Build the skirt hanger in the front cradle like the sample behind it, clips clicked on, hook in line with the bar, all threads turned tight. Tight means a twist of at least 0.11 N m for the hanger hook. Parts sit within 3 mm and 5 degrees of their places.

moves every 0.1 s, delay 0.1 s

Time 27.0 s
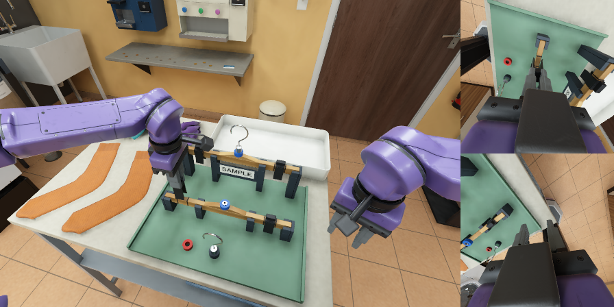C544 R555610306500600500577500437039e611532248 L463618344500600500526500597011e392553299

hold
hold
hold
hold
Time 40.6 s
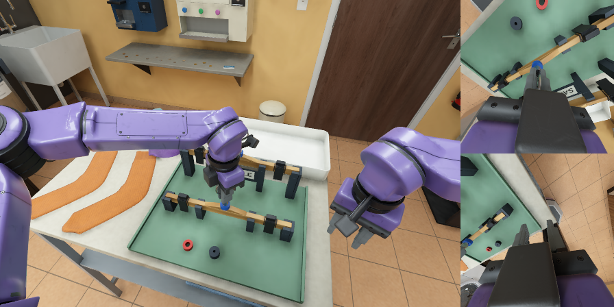C544 R555610306500600500577500436039e611533248 L493621336500600500466500594007e414553312

L500501500500566500500
L500501500500547500500
L500500500500526500500
hold
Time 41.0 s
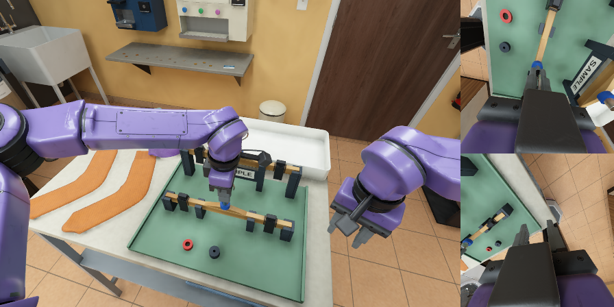C544 R555610306500600500577500436039e611532248 L493621336500600500525500597007e414552311

hold
hold
hold
L500500500500500500540
L500500500500500500540
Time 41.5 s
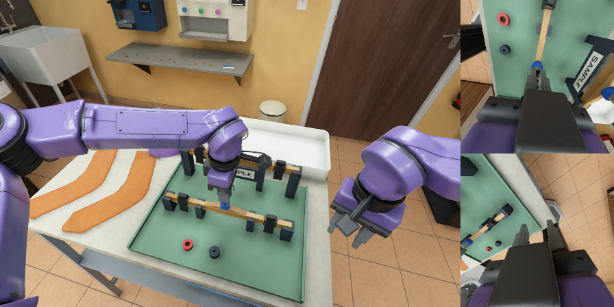C544 R555610306500600500577500436039e611532248 L493621336500600500527500596019e414552311

L500500500500500500540
L500500500500500500519
hold
hold
hold
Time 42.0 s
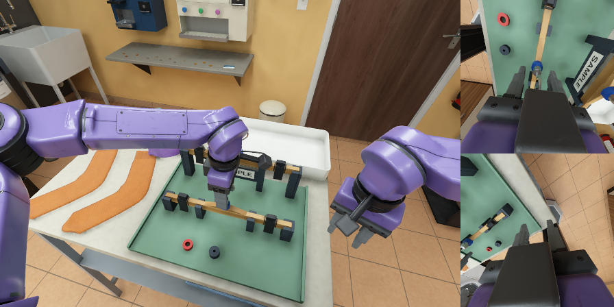C544 R555610306500600500577500436039e611532248 L493621336500600500527500596053e414552311

hold
L500500500500488500500
L500500500500467500500
L500500500500448500500
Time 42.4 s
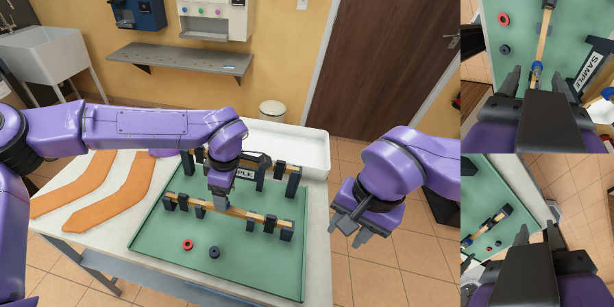C544 R555610306500600500577500436039e611532248 L493621336500600500521500598066e414552311

L499500500500437499500
L499500499500433499500
L500500499500432500500
L500500499500431500500
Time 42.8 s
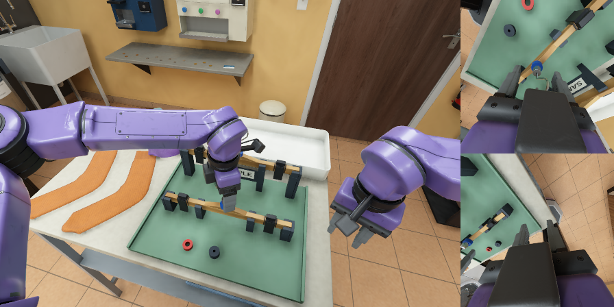C544 R555610306500600500577500436039e611532248 L493621336500600500453500588066e413554312

L500500500500431500500
L500500500500432500500
L500500500500432500500
L500500500500432500500
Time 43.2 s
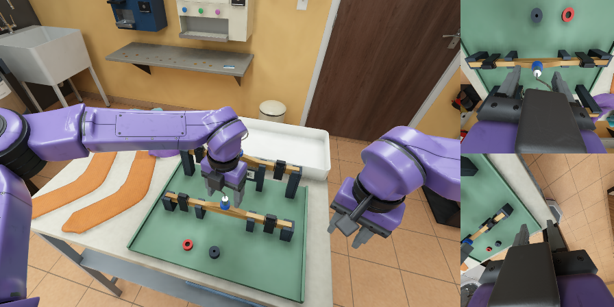C544 R555610306500600500577500436039e611532248 L493621336500600500404500529066e413555312

L500500500500432500500
L500500500500432500500
L500500500500432500500e498510502
L500500500500431500500
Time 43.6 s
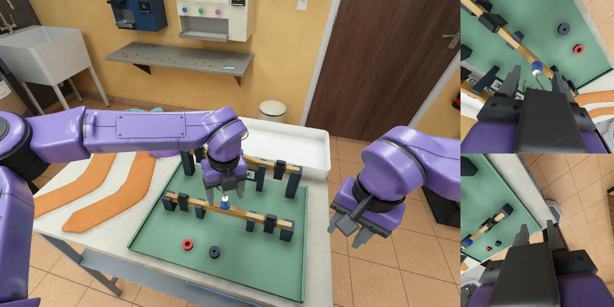C544 R555610306500600500577500436039e611533248 L493621336500600500412500453066e413557313

R500500500 L500500500500431500500
L500500500500443500500
L500500500500465500500
L500500500500484500500
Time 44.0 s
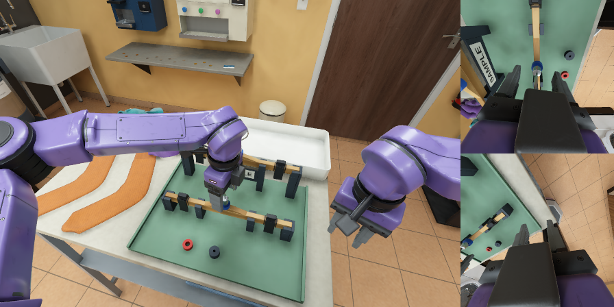C544 R555610306500600500577500436039e611532248 L493621336500600500466500406066e412560313

hold
L500500500500499500460
L500500500500500500460
L500500500500500500460
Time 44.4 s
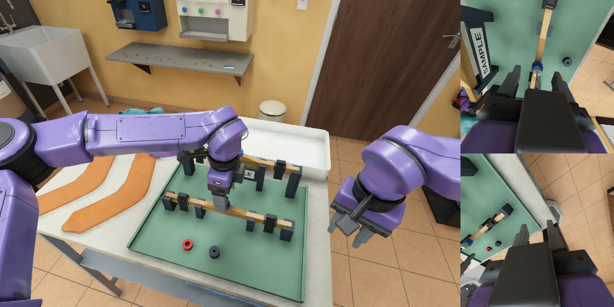C544 R555610306500600500577500436039e611532248 L493621336500600500474500404039e412560313

L500500499500500500474
hold
hold
L500500500
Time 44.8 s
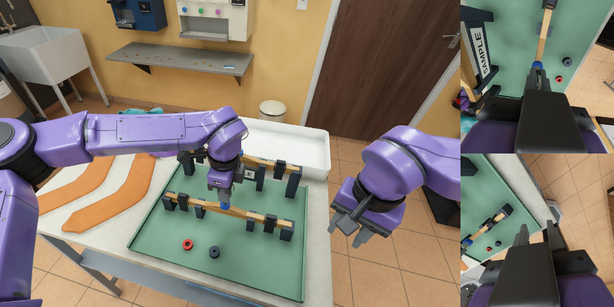C544 R555610306500600500577500436039e611532248 L493621336500600500474500404007e412560313

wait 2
L500500500500522500500
L500500500500544500500
L500500500500562500500
L500500500500567500500
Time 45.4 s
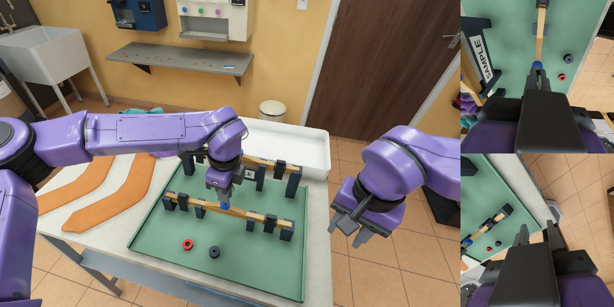C544 R555610306500600500577500436039e611532248 L493621336500600500447500415007e413559313

L500500500500568500500
L500500500500568500500
L500500500500568500500
L500500500500568500500
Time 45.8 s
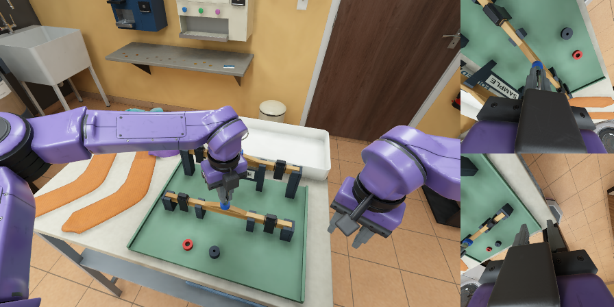C544 R555610306500600500577500436039e611532248 L493621336500600500403500476007e413556312

L500500500500568500500
L500500500500568500500
L500500500500568500500
L500500500500569500500
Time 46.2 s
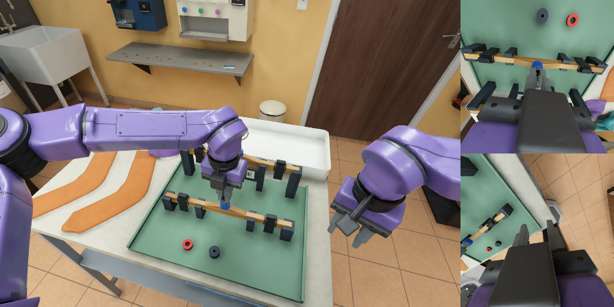C544 R555610306500600500577500436039e611532248 L493621336500600500414500552007e414554312

L500500500500569500500
L500500500500569500500
L500500500500568500500
L500500500500565500500
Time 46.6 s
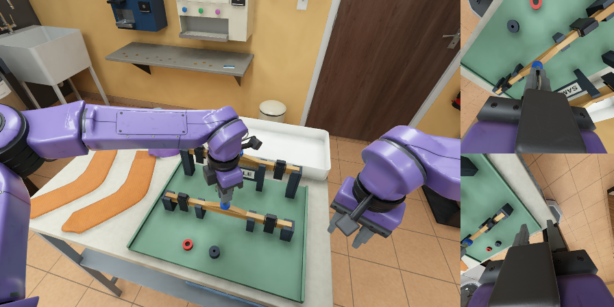C544 R555610306500600500577500436039e611532248 L493621336500600500476500597007e414552311

L500500500500547500500
hold
hold
hold
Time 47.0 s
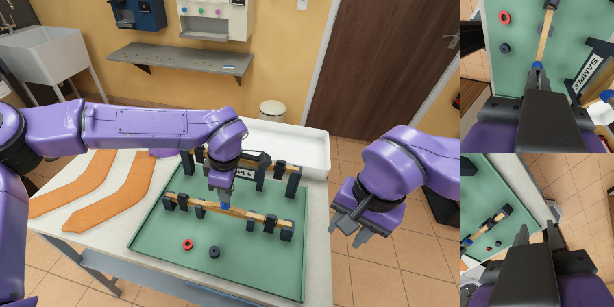C544 R555610306500600500577500436039e611532248 L493621336500600500526500597007e414551311

hold
hold
L500500500500500500540
L500500500500500500540
L500500500500500500540
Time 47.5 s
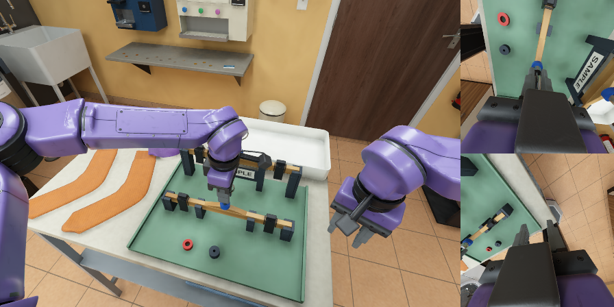C544 R555610306500600500577500436039e611532248 L493621336500600500527500596043e414551311

L500500499500500500523
hold
hold
L499500500500488500500
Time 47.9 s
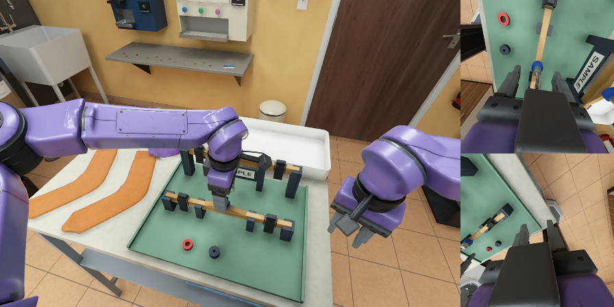C544 R555610306500600500577500436039e611532248 L493621336500600500527500596066e414551311

L499500500500467500500
L500500500500448500500
L500500500500437500500e498507502
L500500500500433500500
